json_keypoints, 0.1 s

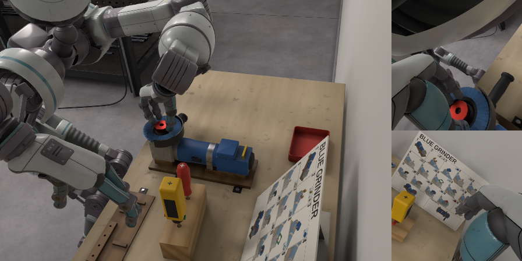R 590 -619 312, 0 0 -100, 100 0 0, 119, tips 21 -14 152, 34 129 154, 9 130 155. L 550 -198 160, -2 0 -100, 86 -52 -2, 40, tips 22 -28 153, 34 -88 154, 9 -88 154. Base. Camera 908 -952 817, -25 72 -65, 96 25 -9
{"right": {"points": [589.8, -618.7, 432.3, 520.2, -618.8, 312.4, 659.2, -618.9, 312.3], "thumb": [21.3, -13.6, 151.9], "index": [33.8, 129.4, 153.7], "middle": [9.1, 130.2, 154.5]}, "left": {"points": [552.9, -198.8, 280.4, 576.1, -213.7, 159.9, 524.9, -182.8, 161.0], "thumb": [21.6, -27.7, 153.5], "index": [33.7, -87.9, 154.4], "middle": [8.8, -87.9, 154.2]}, "base": [0.0, 0.0, 0.000]}

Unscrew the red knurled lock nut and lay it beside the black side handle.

{"right": {"points": [588.8, -619.2, 432.3, 519.4, -619.2, 312.3, 658.4, -619.2, 312.4], "thumb": [21.3, -13.5, 151.9], "index": [33.1, 129.5, 153.6], "middle": [8.7, 130.2, 154.5]}, "left": {"points": [552.1, -199.9, 279.4, 570.6, -217.7, 158.9, 530.7, -178.3, 160.0], "thumb": [21.6, -31.7, 153.5], "index": [33.7, -85.9, 154.4], "middle": [8.8, -84.9, 154.2]}, "base": [0.2, 0.0, 0.000]}
